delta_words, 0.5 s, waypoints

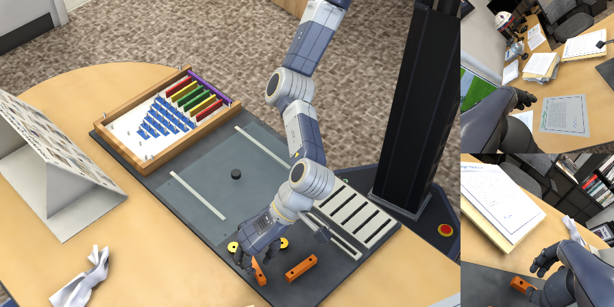R 15 1119 657, -3 100 -1, -91 -3 -40, 21, tips 15 29 124, 23 65 125, 6 65 125, -10 40 66, -21 40 60. L 497 776 638, 0 100 0, 58 0 82, 96, tips 15 12 123, 21 -106 124, 4 -106 125, -13 -107 122, -28 -104 102. Base. Camera 1189, -3 76 65, 100 4 0

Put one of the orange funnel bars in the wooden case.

R right 1 down 35 close 7t500504500i500497500m500495500r499500500l500500500 L right 0 B500500500
